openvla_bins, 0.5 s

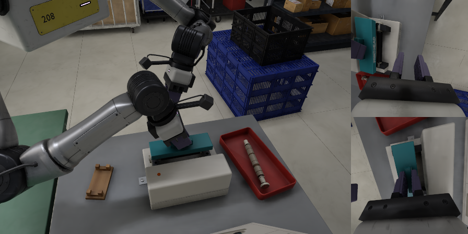R 16 56 622, 42 61 67, 21 66 -73, 13. L -18 -47 720, -30 88 37, -20 -44 87, 28. Base. Camera 583, -1 -74 -67

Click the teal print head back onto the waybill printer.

128 136 135 128 127 127 1 128 128 128 128 128 128 75 128 128 128
